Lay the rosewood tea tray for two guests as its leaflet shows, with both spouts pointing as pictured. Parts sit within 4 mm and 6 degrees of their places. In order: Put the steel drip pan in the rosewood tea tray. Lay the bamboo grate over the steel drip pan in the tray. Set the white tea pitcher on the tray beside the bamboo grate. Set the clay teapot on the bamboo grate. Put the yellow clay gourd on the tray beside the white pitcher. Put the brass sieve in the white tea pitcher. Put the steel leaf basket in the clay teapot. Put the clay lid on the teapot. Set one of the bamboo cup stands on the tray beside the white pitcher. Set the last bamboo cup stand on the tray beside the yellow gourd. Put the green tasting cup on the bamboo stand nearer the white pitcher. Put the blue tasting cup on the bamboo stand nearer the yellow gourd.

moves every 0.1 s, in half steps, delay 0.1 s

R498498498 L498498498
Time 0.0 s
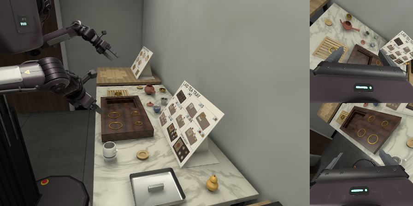C525 R440585426509568573581537455110e380535323 L441564558573567515550463422110e325547525

B503503502
B509511507
R500500502 B518522514
B526531521
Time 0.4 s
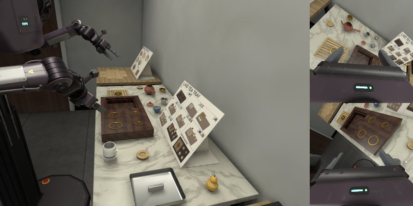C525 R442585431508567574583537457110e386535329 L441563563573567517552463423110e327547530

B532539525
B535544528
B537546530
B536545529
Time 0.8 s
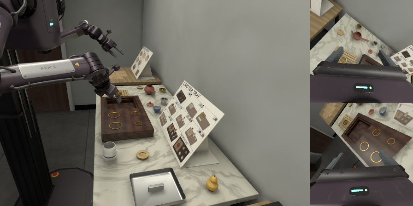C525 R459585466500568573586537465110e409536353 L444564597570567523559463428110e332547548

L493496495 B533541527
B528535523
R495498495 B522527518
B514517511
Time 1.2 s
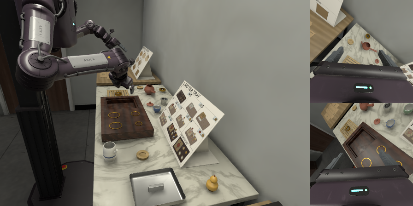C525 R467585489495568573588537471110e425535375 L443564619569567528564463432110e335547564

hold
hold
hold
hold
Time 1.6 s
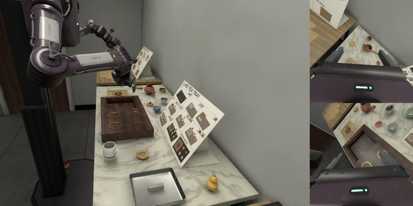C525 R466585487495568574588537472110e427535376 L443563617569567528564463432110e335547565

hold
hold
hold
hold
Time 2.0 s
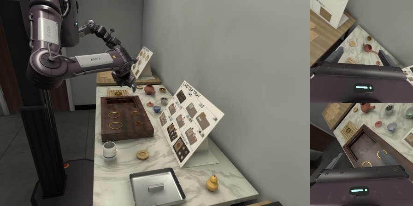C525 R467585489495568573588537471110e427536377 L444564620569567528564463433110e336547566

hold
hold
hold
R500508500e502510502 L500508500e502510502
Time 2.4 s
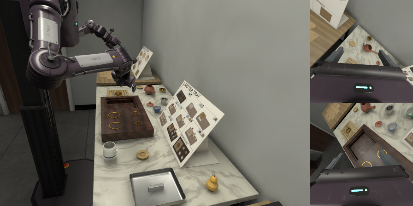C525 R467585488495568573588537471110e427535377 L443564619569567528564463432110e336547565

R500524500e502526502 L500524500e502524502
R498538500e500538502 L498538500e500536500
R498546498e498542502 L498546498e499542496
R498548498e498544502 L497548496e499542494
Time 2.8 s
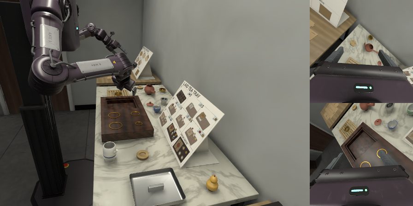C525 R467593489495568573588537471110e427543377 L443572619569567528564463433110e336554565

R498542498e500542502 L498542498e500542498
R498538498e502540500 L498538498e502540502
R498536498e502540500 L498536498e503540504
R498536500e502540500 L498536498e503540504
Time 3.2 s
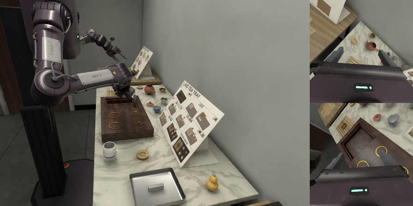C525 R467603489495568573588537471110e427552377 L443582619569567528564463433110e336564564

R500530498e504538499 L498528500e503538510
R500514498e504526499 L500514500e501524510
L500502498e501508506
hold
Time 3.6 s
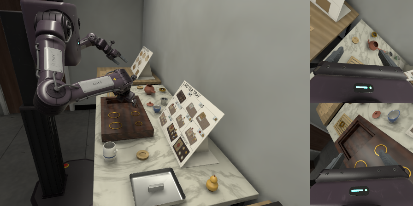C525 R467607489495568573588537471110e427557377 L443586619569567528564463432110e336569566

hold
hold
R507504477498504500460 L494516483499500506466
R515508451496506499460 L491536465500502512500
R524510426493510497460 L486552445499502518500
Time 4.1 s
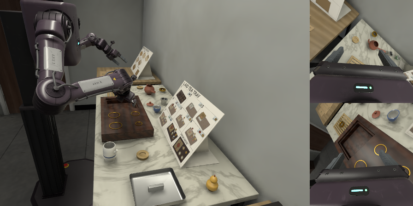C525 R468607485497569573588537469110e426554374 L443588617567569528565465433110e335569564

R530512409492516497500 L482562432498502527500
R532512400489518495460 L480562428498502531500
R534512398487520496460e480420458 L478560428499504533500e511498519
R534510400488522498469e477430469 L477560426497504535500e519494548
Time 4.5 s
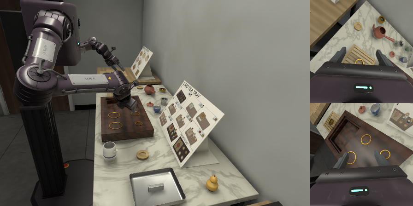C525 R476610462508575566583531454063e422537364 L439603600549583525570480431076e334568565

R533510402486522498500e461466481 L479558426497504535500e528476587
R530510401484522498500e448496491 L480562432496502531500e539464602
R532510397484524498500 L482566442496502529500e553470591
R532510397484526498500 L489560465497502523500e552482565
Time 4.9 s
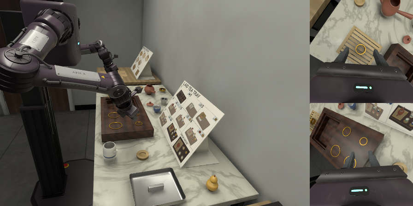C525 R483612443519580557576525440042e412532361 L435616586530592523571494430076e342562584

R532510395484526500500 L496546488498502512500e536486537
R530510395484526502500e467524507 L497526496497500507500e517494520
R528508397482526503500e477524507 Le509500507
R528508399482524503500
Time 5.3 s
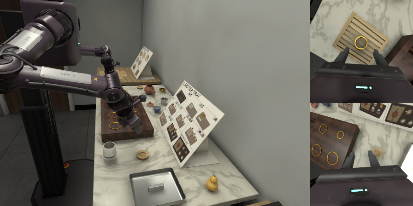C525 R491614419528586542562517423042e404536362 L434624583521595522571500430076e347560589

R528510397484524504500 L500500500
R530508399486524504500
R530510399486522504500
R530512399487522506500
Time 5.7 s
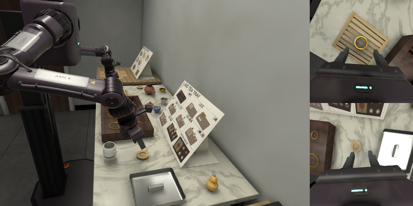C525 R498616396532591526546509412042e406534361 L435624583521595522571500430076e347560589

R530514401487520506500
R531518405489518506500
R528524415490516503500
R524528440492512503500
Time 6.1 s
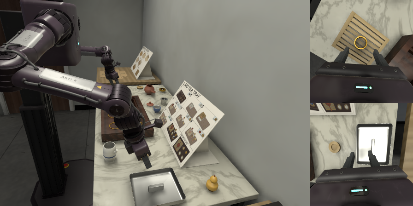C525 R506622372530594512531502405042e415530361 L435624583521595522571500430076e347560589

R518528467494508503500
R508516485496504501500
hold
hold
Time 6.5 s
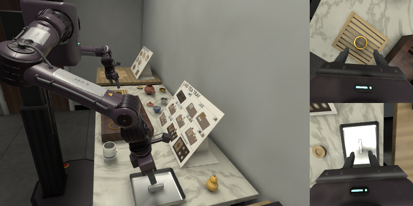C525 R509626367529595509528500404042e420528361 L435624583521595522571500430076e347560589

hold
hold
R498498502
L496500503
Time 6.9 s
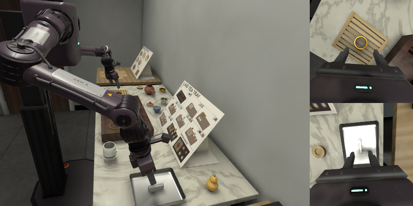C525 R508626367529595509528500404042e420528361 L435624583521595522571500430076e347560589

hold
hold
hold
R505522507
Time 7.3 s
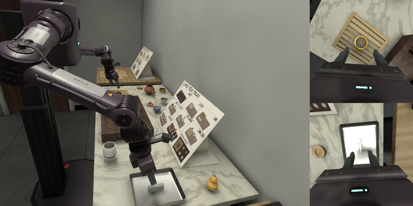C525 R508626367530595509528500404042e420528361 L434624583521595522571500430076e347560589

R512546510 L498500502
R519554507
R518558510500502500500
R512548510
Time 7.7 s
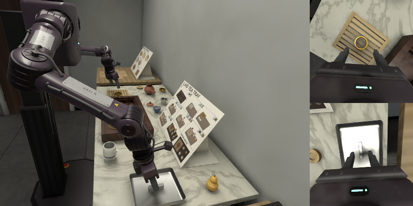C525 R512638369529595509527500404042e426536364 L435624583521595522571500430076e347560589

R507530507
R503512504
hold
hold
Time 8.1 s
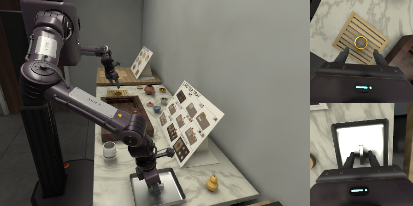C525 R514642370529595508527500404042e427540367 L434624583521595522571500430076e347560589

R498498500500500498460
R498498500500500498460
R498498500500500500460
R498496502500500500465
hold
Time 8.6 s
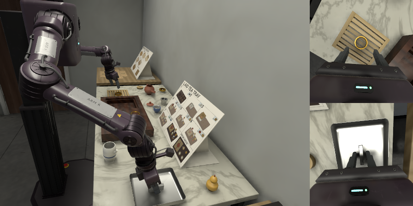C525 R514642370530595508527500404014e427540367 L434624583521595522571500430076e347560589

hold
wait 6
R496494501
hold
R496494501
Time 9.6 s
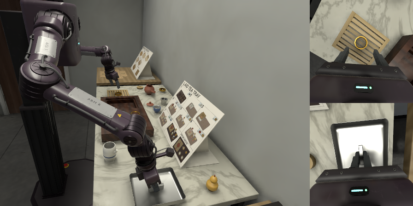C525 R514642370530595508527500404012e427540366 L435624583521595522571500430076e347560589

hold
hold
R497478505
R493460511
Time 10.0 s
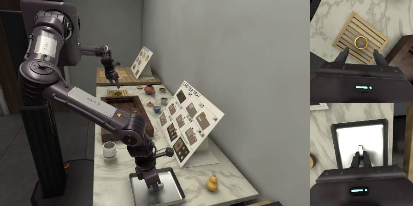C525 R513641370530595509527500404012e427538366 L435624583521595522571500430076e347560589

R484446533e487458482
R474442558
R465448582
R463460594
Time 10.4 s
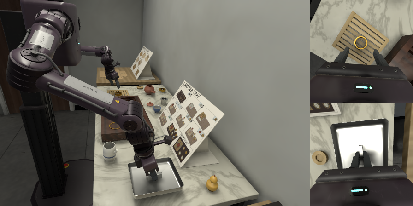C525 R509629382530595508527500404012e424526361 L434624583521595522571500430076e346560589

R461470598e489492495
R461474598
R461478598
R461480598
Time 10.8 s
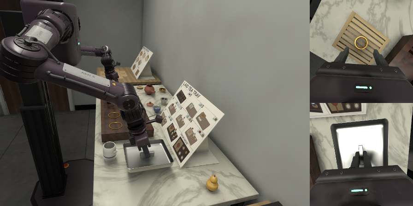C525 R502625401530595508527500404012e423526361 L434624583521595522571500430076e347560589

R460482601e507532509
R460484601e503562518
R462486600
R461488598
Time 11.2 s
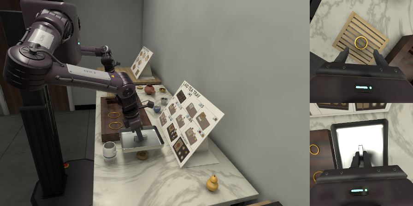C525 R492621426530595508527500404012e424537364 L434624584521595522571500430076e347560589

R462490600
R460490603
R462490602e543570561
R463492598e559546562
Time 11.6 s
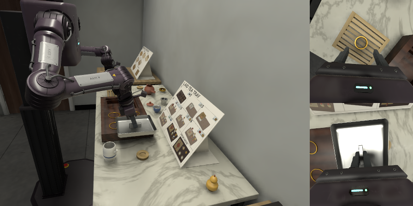C525 R484619449530595508527500404012e430555376 L434624584521595522571500430076e347560589

R467492583e563532558
R472494571e570508551
R473494566e591478546
R475494566e604460550
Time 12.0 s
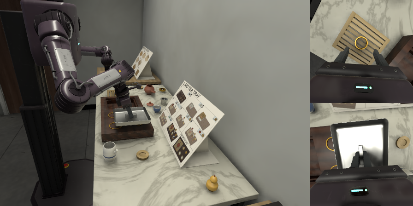C525 R477618467530595508527500404012e447556388 L434624584522595522571500430076e347560589

R473496564500500502500e604450562
R471496567e595450575
R468496577e591448602
R462496590e583446628
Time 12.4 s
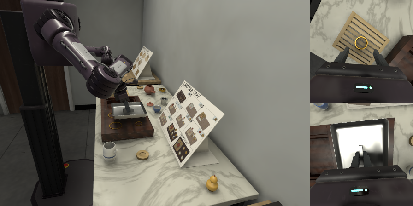C525 R472618480529595508527500404012e469545406 L435624584521595522571500430076e347560589

R461496596e562452641
R461498598e538458642
R459500599e520456641
R459502599e503454637
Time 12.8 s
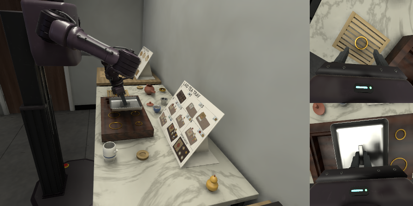C525 R463618505530595508527500404012e478535438 L434624584521595522571500430076e346560589

R461508596e490454629
R462512590e477454620
R470516571e472472591
R480520545e477494554
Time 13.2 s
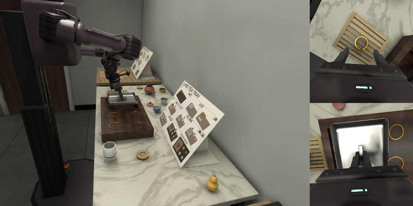C525 R456621523530595508527500404012e474527464 L434624584521595522571500430076e346560589

R489512520
hold
R498498498
hold
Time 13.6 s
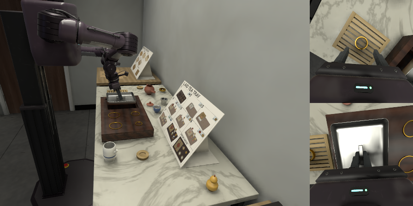C525 R455623528529595508527500404012e472527467 L434624584522595522571500430076e347561589

L498500500
R501508496 L503520506
R505522493 L510544513
R503526493 L514558516
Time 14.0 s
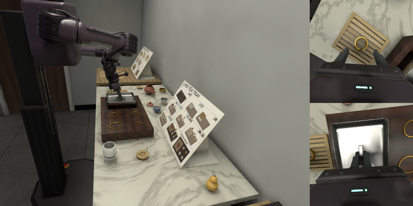C525 R455626527529595508527500404012e472528466 L436629585521595522571500430076e346560589

R499524496 L516560516
R497522496 L512550512
R498520498 L505534507500500498460
R500520498 L500516502500500498460
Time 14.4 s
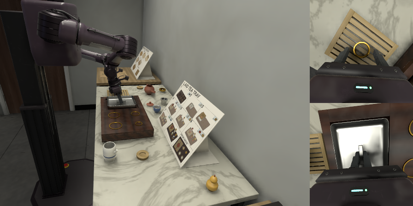C525 R455631527529595508527500404012e471531467 L438640589521595522571500430076e347559591

R497522496 L500502498502500500460
R497522496
R500520498 L499498496500500500500
R498512498 L498500498500500500460
